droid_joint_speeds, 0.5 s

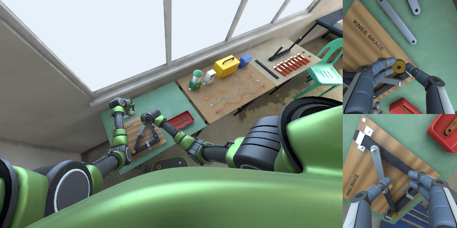R joints -38 7 82 17 -53 152, 452 105 951, 0 0 -100, -50 -87 0, 35, tips 0 -27 145, 12 25 146, -12 25 146. L joints 6 12 77 23 -59 140, 592 240 956, -4 2 -100, 89 -46 -5, 18, tips 0 18 144, 12 -16 145, -12 -18 145. Torso joints 843. Base. Camera 96 -9 1827, 43 -8 -90, -18 -98 0

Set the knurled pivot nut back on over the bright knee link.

[0.32, -0.48, 0.54, 0.19, -0.16, -0.33, 0.72, 0.000, 0.000, 0.000, 0.000, 0.000, 0.000, 0.000, 0.000, 0.000, -0.37, -0.18, 0.22, -0.25, 0.08, 0.45, 0.97, 0.000, 0.000, 0.000, 0.000, 0.000, 0.000, 0.000, 0.000, 0.000, 0.000, 0.000, 0.000, 0.000]
